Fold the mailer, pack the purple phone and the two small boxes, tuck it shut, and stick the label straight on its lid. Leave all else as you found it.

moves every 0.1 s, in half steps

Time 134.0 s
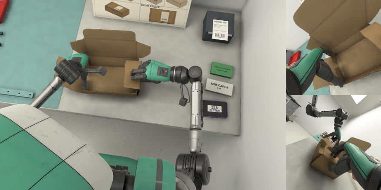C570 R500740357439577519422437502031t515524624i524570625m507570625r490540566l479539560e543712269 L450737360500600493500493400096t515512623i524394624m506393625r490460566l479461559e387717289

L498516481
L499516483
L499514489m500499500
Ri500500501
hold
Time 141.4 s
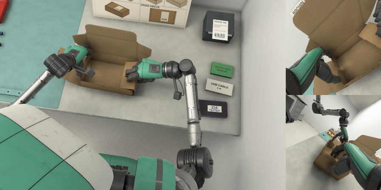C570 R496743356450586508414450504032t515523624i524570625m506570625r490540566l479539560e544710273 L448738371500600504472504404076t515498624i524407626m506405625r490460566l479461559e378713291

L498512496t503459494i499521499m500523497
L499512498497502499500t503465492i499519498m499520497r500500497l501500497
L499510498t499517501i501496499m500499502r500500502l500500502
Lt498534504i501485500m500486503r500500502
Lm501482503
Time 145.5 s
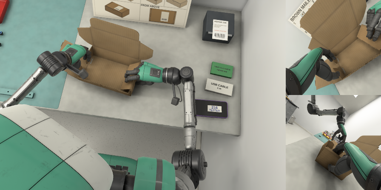C570 R494748357439579511422438510032t515524624i524572625m506570625r490544557l478541551e540713272 L447735369501600503459503409045t515484625i524424625m506423626r490460566l479461559e375712292

Rt500508499i499493499m500495499 L495496503503538496500t500491500i500505500m500506500
Rt500510498r500499499 L495498503503538496500t500497500i500504500m500505500
Rt500509498 L493498503505538496500t500497500
L495500503505538496500t501489497i499507499m500507498r500500499l500500499
L495500503503538496500t500498500i500501500m500501500r500500501l500500501
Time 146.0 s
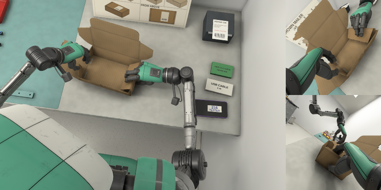C570 R494748357439579511422438510032t515525624i524572625m506570625r490544557l478541551e540713272 L446734369506600506430508429021t516471623i523434625m506434625r490460565l479461559e367707293

Rt500507499 L496500502503538496500m500499500r500500501l500500501
L495500503503538496500
L495498503503538496500
Ri500494499 L495498503503538496500
Rm500496499r500500499l500501500 L495500503503538496500
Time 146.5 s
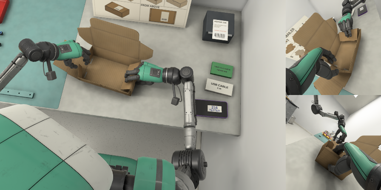C570 R494748357439579511422438510032t515524624i524572625m506570625r490543557l478541551e540713272 L444734370510599506411512456027t515474625i523432625m506432625r490460566l479461560e364703296

L495500503503538496500
Rt500507499 L495500503503538496500
Rt500506499i499495499 L496498502503538496500
L496500502503538496500
Ri499494499 L496498502503538496500
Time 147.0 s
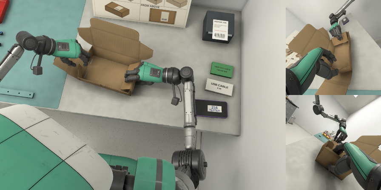C570 R494748357439579511422438510032t515524624i524572625m506570625r490544557l478542551e540713272 L443734370514599504402515488027t515474625i523432625m506432625r490460566l479461560e365701300

L495500503504538498500
Rt500508498m500495499 L495498503504538498500
L495500503503538496500
Ri500493499 L496500502503538496500
Rt500509498 L497502504503536496500
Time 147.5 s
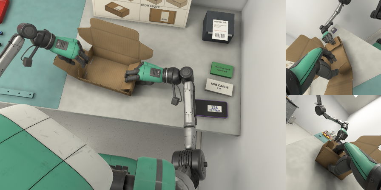C570 R494748357439579511422438510032t515524624i524572625m506570625r490544557l478542551e540713272 L442733370518598502403517518027t515474625i523432625m506432625r490460566l479461560e369699305

Rt500510498i499492499m499494499 L499514503502524499500
L503530501
L504540500
L506540499
Rt500508499i500494499m500495499 L506538499
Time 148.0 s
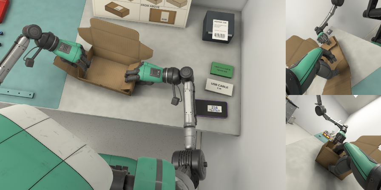C570 R494748357439579511422438510031t515525624i524572625m506570625r490544557l478542551e540713272 L443741370518598501406517528027t515474625i523432625m506432625r490460566l479461560e372700307

L504536500
Rt500507499i500495499m500496499 L503524501
Rt500506499
Rt500505499i499496499m500497499 L501502502
Rr500499500l501499501
Ri499495499
Rt500508499i500493499m500495499
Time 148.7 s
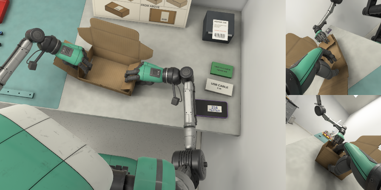C570 R494748357439579511422438510032t515524624i524573625m506570625r490543557l478541551e540713272 L443745369518598501406517528027t515474625i523432625m506432625r490460566l479461560e374701306

Rt501510498i500492499m500494499
Rr500500499
Rt500509498i499493499l500501499
Rt500507499i499494500m500496499
Rt500506499i499495499
Rt500505499m500497499l500500501
Rt500503499i500496499r500499500l501499501
Rt500502500i500497500m500498500r500498502l501499502 Lt500494500i500505500m500505500
Rt500506499i500494499m500496499
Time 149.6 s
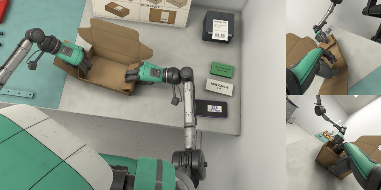C570 R494748357439579511422438510032t515524624i524573625m506571625r490543557l478541552e540713272 L443745369518598501406517528025t515473625i524433625m506433625r490460566l479461560e374701306

Rt500509499i499492499m500494499r500499500 Lt500494500i500505500m500505500
Rr500500499l500500499 Lt500495500i500505500m500505500
Rt500507499i499494499m500495499r500501498l500501499 Lt500495500i500505500m500505500
Rt500505499i500495499m500496499 Lt500495500i500505500m500505500
Rt500503499i500496499m500497499 Lt500495500i500505500m500505500
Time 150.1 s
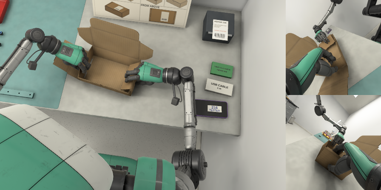C570 R494748357439579511422438510031t515525624i524572625m506570625r490543557l478542552e540713272 L443745369518598501405517528007t515464625i524442626m506442625r490460566l479461560e374701306

Rt500502500i500497500m500498500r500499501l501499501 Lt500495500i500506500m500505500
Rt500501500r500498502l501499502 Lt500494500i500506500m500505500
Rt500504499i499495499r500498502 Lt500498499i500502499m500501500
Rt500503499i499496499 Lt501485493i498507496m499505496r500500498l500500498
Rt500501500r500500501l500499501 L499502503t503471486i496514493m499512493r500500497l501500497
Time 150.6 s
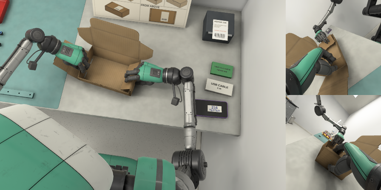C570 R494748357439579511422438510033t515524624i524573625m507571626r490542559l479541553e540713272 L443745369518598501405517528000t515460624i524446625m506447624r490460565l479461559e374701306

Rt500503500i500494499m499496499 Lt505464480i495519491m499516490r500500497
Rt500506499i500492499m499494498 Lt505466481r500500497l501499497
Rt500507499r500500498l500501499 Lr500500497
Rt500506499i499494499r500501498l501501498 Lm500515491r500500497l500500498
Rt500505499m500496499 Lr500500497l500500498
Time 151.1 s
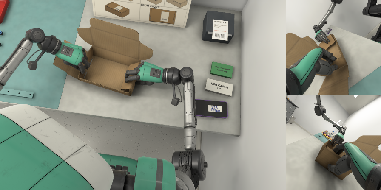C570 R494748357439579511422438510031t515525624i524572625m506570625r490543558l479541552e540713272 L444745370518598502405517528000t517458624i527446625m506447624r490460560l479460555e374701306

Rt500504499i499496499l500501499
Rt500503499m500497499r500499500 Lt502467481i492519490r500499497l500499498
Rt500503500r500499501l500500501 L501502502
Rt500505499i500494499m500496499 L503506505
Rt500508499i499493499m500495499r500500499l501500500 L507512510t503467482m497515492r499499499l500499498
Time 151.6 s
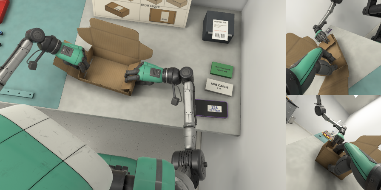C570 R494748357439579511422438510032t515525624i524572625m506570625r490543558l478541553e540713272 L444745370518598501406517528000t517458623i522446625m508447624r491459557l479459552e374701306

Rl500500499 L510518511
Rt500507499r500500498 L511524508500498500500
Rt500505499i500495499m500497499 L506524499500492500500i497518491r500499499
Rt500504500i500497500m500498500r500500499 L500522487498488501500t504466481i497517492m496516491
Rt500502500i500498500m500499500r500499501l501500501 L493512470498484501500
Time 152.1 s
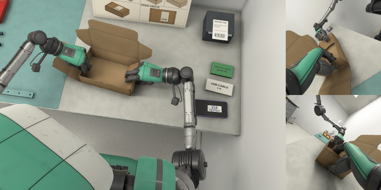C570 R494748357440579511422439510030t515525624i524571625m506569626r490543557l478541552e540713272 L445747369519598503404518523000t518458624i527448625m509446625r490458556l478459551e374702306

Rt500501500i500499500m500499500r500498502l501499502 L489510463501480502500
Rt500499500r500498503l501499503 L491510462501480502500
Rt501499500m500498499 L494508469498484501500
Rt501499500i500499500m500498499r500499502l500500502 L496508482
Rr500499502l500500502 L497508493500496500500i491517491m495517489r500499500
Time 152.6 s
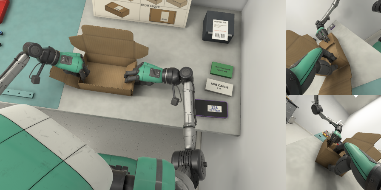C570 R493749357439579511422438510032t515524624i524572626m506571626r490541561l479540555e540713272 L444747363518598505402517510000t518458624i528448625m509446625r490458556l478459551e367704297

Rr500499502l500499502
Rr500499502
Rt500499500m500498499r500499504l501499503
Ri499497499r500500503l500500502
Rr500500503l500500502
Rm500496499r500501503
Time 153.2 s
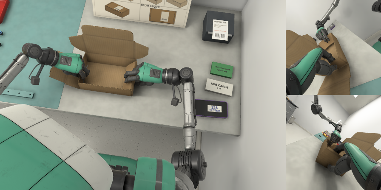C570 R494749357439579511422438510034t515523624i524573625m507573626r490540565l478539559e540713272 L443747363518598505402517510000t516458623i521447625m507446625r490457556l478459551e366705296

R496506502496500497500t500499500m500497499 Lt506467481
R490502502496500486500r500501503
R483498501494500474500m499496499
R481498502494500463500i500496500m499496499
R483502501492500460500
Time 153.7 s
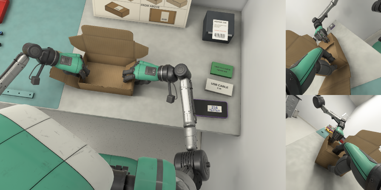C570 R492748357451587510414450512033t515523624i523570625m506570625r490540566l478539560e542712271 L443747363518598505402517510000t516458623i521447625m507445625r490457556l478459551e366704296

R485504501491500458500
R487508500491500458500i500499500
R489510501493498457500m501500500
R491514500493498457500i500501500
R491518500491500458500m500501500
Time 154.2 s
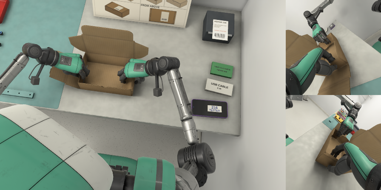C570 R491748357484599505402484514032t515522624i524570625m507570625r490540565l478539560e545708275 L443747363518598505402517510000t516458623i521447625m507445625r490457556l478459551e366704296

R491520500491500458500m500501500r499501504
R493520499491500458500
R496514502492500464500
R498508501496500478500r500500499
R502506499498500490500
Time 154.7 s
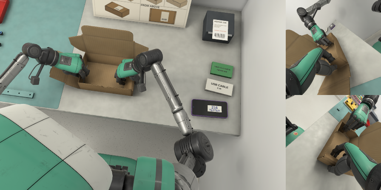C570 R490751357515599500402515514035t515521624i524571625m507571625r490541568l478539560e543706283 L443747363518598505402517510000t516458623i521447625m507446625r490457556l478459551e366704296

Rm500500501
Rt500502500i500499500r500499498
hold
Rt500503500
R506508499499500498500t500509498i499496499m500497499r500500499l501500499
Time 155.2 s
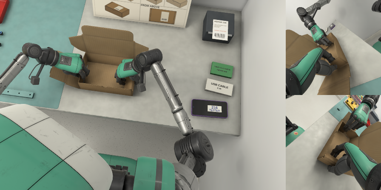C570 R490751357515599500402515514035t515521625i524572625m507572625r490540566l478539560e543705283 L443747363518598505402517510000t516458623i521447625m507446625r490457556l478459551e366704296

R512508501498500496500r500501498l501501498
R512508501t500507498
R512506501t501506499m500496499r500500498
R511506499i500496500l500500499 Lt505468482i498519491m497518489
R513504498r500500499
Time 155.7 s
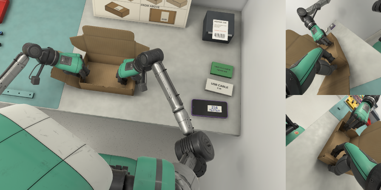C570 R492751358516599499402516514033t515524624i524572625m507572625r490540563l479540557e543705283 L443747363518598505402518510000t516457623i522446625m507446625r490457556l478459551e366705296

R513504498
R514504498
L499508498
R510504498
R508504498
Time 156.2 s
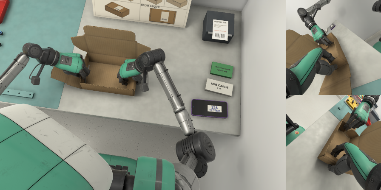C570 R493751357516599499402516514033t515525624i524573626m507572625r490540563l479540557e544705282 L444747363518598505402518510000t517457623i522446625m507446625r490457556l478459551e366705296

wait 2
Rt500503500i499494499 L499508498t503479490i498514494m498512493
R504504500 L501506497t501495498i500503499m499503499
L504504498t500501500i500499500m500499500
R503504501t500504499 L504504500t500501500i500499500m500499500
R502504499501500497500i500495499 Lt500502500i499499500m500498500
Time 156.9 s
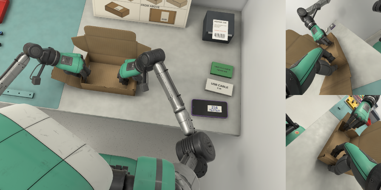C570 R493751357516599499402516514033t515523624i523571625m507571624r490540563l479540557e544705282 L444747363518598505402517510001t517459623i523443626m508444625r490457556l478459551e367705297

Rt500507498 L501502502t500502500i499498500m500498500
Rt500509498r500500499 L501498511506500499500t499507500i500493499m500493499r500501502l500501501
L501496521515498499500t499508501i501494500m499494500r500500504l500502505
Rt501511498i499495499m499496499l500500499 L502494528519496498500t499507501r500501504l500501504
R502502499 L502496528519496498500i501499500r500503504l500501503
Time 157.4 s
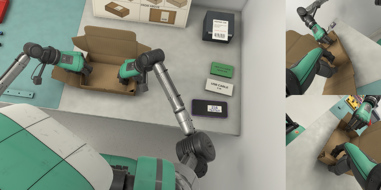C570 R493751357517599500402517514032t515523624i524570625m507571624r490540563l478540557e544705282 L445747366518597513402517510015t516467624i523437626m507437625r490458560l478460555e367705296

Rt501513497i499494499m499494499r500501499 L502496528521498497500t499502500r500502504
L503496530521498499500r500501505l501500502
R502502499t501515497i499492499m500494499r500501498l501500499 L503496530521496499500
Rt501516496m500493498 L504496527519496498500l501500502
L501498517l500500502
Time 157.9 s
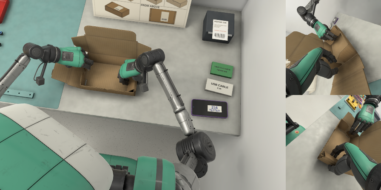C570 R493751357517599500402517514031t515524624i523570625m506570625r490541561l479540555e544705282 L445746374520593530402517511017t515469624i523437625m507437625r490460566l479461557e367706296

Rt502518496i499491498m500492498l500501499 L499498507504500500500
Rt502519495r500500499 Ll500500502
Rt502520494i499490497m500492497 L500500500
hold
Rt502522493i499489497m499491497r500500499l500500499 L500482500504496498500t500506500i500494500m500494500
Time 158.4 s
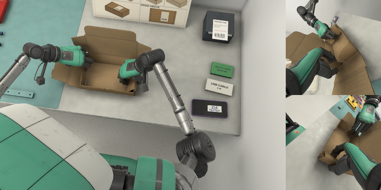C570 R493751357517599500402517514030t515525624i523569625m507570624r490541560l478541554e544705282 L445746375520593532402517511018t515470624i523437625m507437625r490460566l479461560e367706296

L496450497510490493500t500512500i500488500m500488500
Rt502524493i499488497m499490497r500501499 L496438495506486488500t500516500i500484500m500484500
L496460495492482484500t500517500i500483500m500483500e481494487
Rt503526492i499487497m500489497r500501499l501500499 L498484496478482482500t500518500i500483500m500483500
Rt503527491m500488496 L501494497473482480500t500515500i500486500m500486500
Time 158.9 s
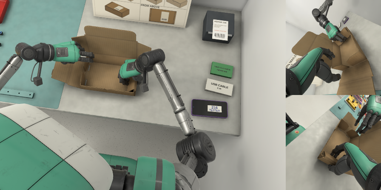C570 R493751357517599500402517514029t515525624i524569625m506569624r490542559l478541553e544705282 L445736374525591532404527498062t515491624i523414625m507414626r490460566l479461560e363705293

Rt503528490i498486496 L500494496473482480500
L500494496473480480500
Rt503530489i498485495m499487495r500500499l500501499 L498494496473480480500
L500494496471480481500
Rt503531488i498484495m500486495 L497494495473482480500
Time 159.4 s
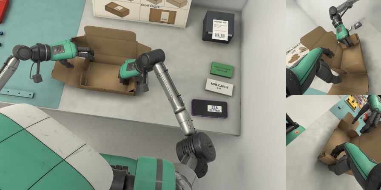C570 R494751357517599500402517514028t515525624i523569625m506569624r490542557l478542552e544705282 L445734372539591513413541472080t515501624i523406625m507406626r490460566l479461560e364706290

Rt504532488r500501499 L499494494473482480500
Rt504533487i498483495m500485494 L497496495473480480500
L500494496473480480500
L500496496473482480500
L500496496473482480500
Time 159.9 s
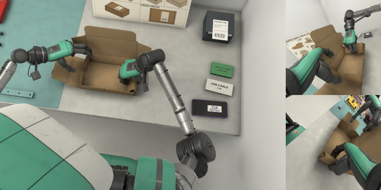C570 R494751357517599500402517514028t515526624i523569625m507569624r490543557l478542552e544705282 L446733371553585499427545448080t515501624i523406625m507406626r490460566l479461560e364708287

L498500496471480481500
L498502496471480481500
L498504496473482480500
L500506496473482480500
L500506496473480480500
